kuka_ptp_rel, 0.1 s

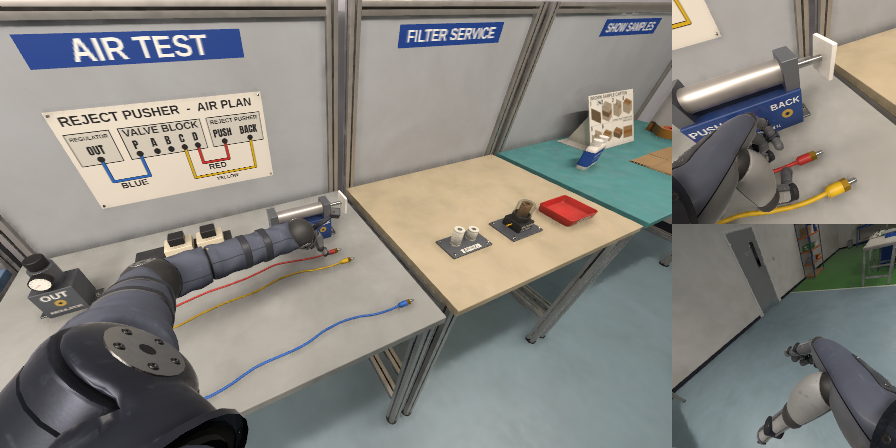R joints 22 130 17 138 83 -95 164, 383 -401 523, 80 -16 -57, -19 -98 0, 96, tips 15 -12 123, 21 106 124, 4 106 125, -13 107 122, -28 104 102. L joints 28 58 -38 86 25 -56 99, 606 470 43, 37 -23 -90, -49 -87 2, 14, tips 17 -26 106, 18 -68 108, 6 -44 74, -10 -40 66, -22 -39 60. Torso joints 781. Base. Head 37 38. Camera 119 52 645, 63 47 -62, 60 -80 0

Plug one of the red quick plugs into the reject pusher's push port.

L: PTP_REL {A1 0.13, A2 -0.48, A3 -0.09, A4 -0.70, A5 -0.55, A6 0.07, A7 0.13}
L: GRIP(13.8)
